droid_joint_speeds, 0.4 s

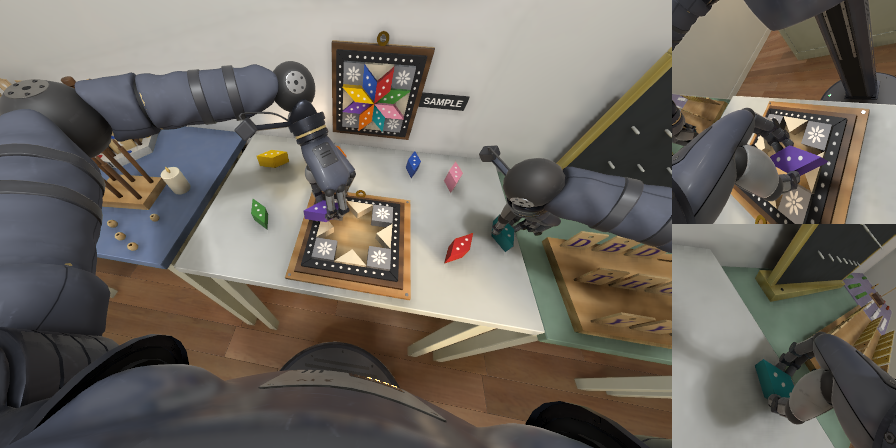R joints 89 61 -101 120 53 -101 123, 478 -337 33, 0 0 -100, 45 -89 0, 30, tips 14 24 124, 23 68 126, 6 69 125, -10 42 56, -22 41 51. L joints 95 36 -95 98 130 -77 -78, 425 75 103, -1 0 -100, 70 71 0, 30, tips 15 -23 124, 24 -67 126, 6 -68 125, -10 -42 56, -22 -42 51. Torso joints 591. Base. Camera 121 10 491, 56 8 -83, 14 -99 0

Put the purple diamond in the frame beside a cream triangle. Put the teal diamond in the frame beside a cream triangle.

[0.00, 0.00, 0.00, 0.00, 0.00, 0.00, 0.00, 0.84, 0.000, 0.000, 0.000, 0.000, 0.000, 0.000, 0.000, 0.000, 0.000, 0.000, 0.000, 0.000, 0.000, 0.000, 0.000, -0.08, -0.11, -0.10, 0.09, -0.12, 0.24, 0.12, 0.84, 0.004, 0.001, -0.001, 0.000, 0.000, 0.000, 0.000, 0.000, 0.000, 0.000, 0.000, 0.000, 0.000, 0.000, 0.000, 0.000, 0.000, 0.000, 0.000]
